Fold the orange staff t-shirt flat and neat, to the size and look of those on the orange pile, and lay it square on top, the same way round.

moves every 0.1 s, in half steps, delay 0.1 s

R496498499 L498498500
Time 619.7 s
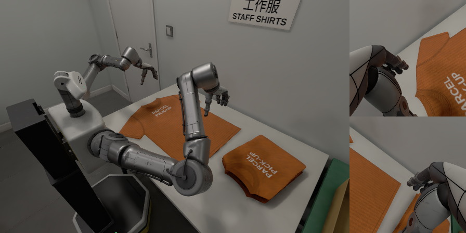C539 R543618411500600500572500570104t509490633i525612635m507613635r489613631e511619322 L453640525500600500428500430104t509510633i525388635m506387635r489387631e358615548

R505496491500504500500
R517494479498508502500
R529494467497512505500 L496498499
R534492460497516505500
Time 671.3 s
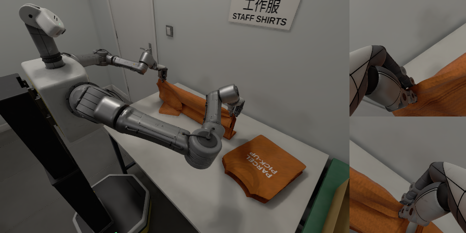C539 R579652441506600507571490570000t517540635i524554635m507555637r489551632e519608340 L476652548507600507429509430000t516462635i525446636m504445636r489449632e367606547

R472532476504500497500t506543478 L472532476503500495500t506457478
R472532476504500497500t506543477 L472532476503500495500t506457478
R471532474504500497500t506543477 L472532476503500495500t506457478
R471530474503500495500t506543477 L472534476504500497500t506457478
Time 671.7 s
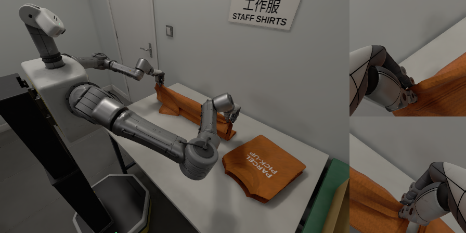C539 R574659436509599509571487569000t517540635i524554635m507555637r489551632e516611333 L471659543510599509429513431000t516462635i525446636m504445636r489449632e362612546

R471532474503500495500t506543477 L472534476504500497500t506457478e481524495
R473532474503500495500t506543477 L471534474504500497500t506457478e483524493
R474532476504500497500t506543477 L471532474503500495500t506457478e480526491
R472530476504500497500t506543477 L472532476503500495500t506457478
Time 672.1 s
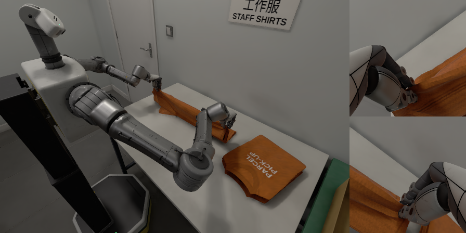C539 R569666431512599512571483569000t517540635i524554635m507555637r489551632e511615326 L466666538512599512430517431000t516462635i525446636m504445636r489449632e358618545

R472532476503500495500t506543477 L474530476503500495500t506457478
R471530474505500495500t506543477 L474530476503500495500t506457478
R474530476505500495500t506543477 L474530476504500497500t506457478
R474528476503500495500t506543477 L472530476504500497500t506457478
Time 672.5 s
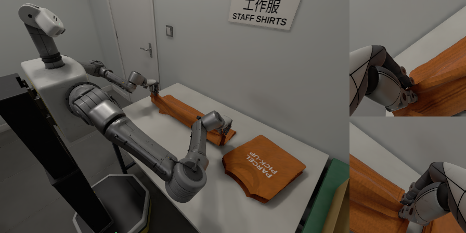C539 R564673426515598515570479568000t517540635i524554635m507555637r489551632e505620320 L461673533515598515430521431000t516462635i525446636m504445636r489449632e353624543

R474526478503500495500t506543477 L474528478503500495500t506457478
R474526478503500495500t506543477 L474526478503500495500t506457478
R476524478503500495500t506543477 L476524480505500495500t506457478e484520491
R476522478503500495500t506543477 L476524480505500495500t506457478
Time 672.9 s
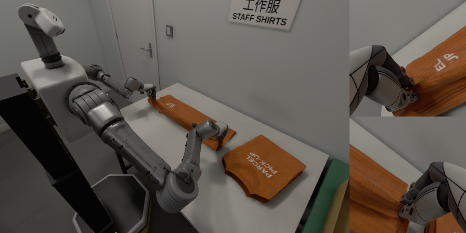C539 R559679422518597517569475568000t517540635i524554635m507555637r489551632e499626315 L456678528518597517431525432000t516462635i525446636m504445636r489449632e349630540

R478520479505500495500t506543477 L478522479503502495500t506457478
R479520481505500495500t506543477 L478522479504502497500t506457478
R479520483t506543477 L479520481504500497500t506457478
R479518483504500497500t506543477 L479518483503500495500t506457478
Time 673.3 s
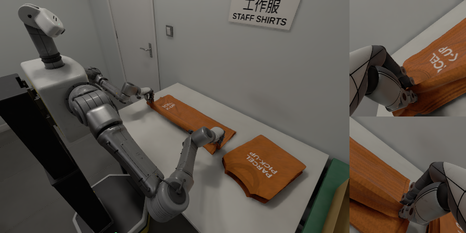C539 R555683418521596520569471567000t517540635i524554635m507555637r489551632e492631311 L452683524520596520431529433000t516462635i525446636m504445636r489449632e345634538

R481516483505500495500t506543477 L481516483503500495500t506457478
R481514483t506543477e471520487 L481516483503500495500t506457478
R483512485503500495500t506543477e476516490 L483514485503500495500t506457478
R485510486503500495500t506543477e476516490 L484512487503500495500t506457478
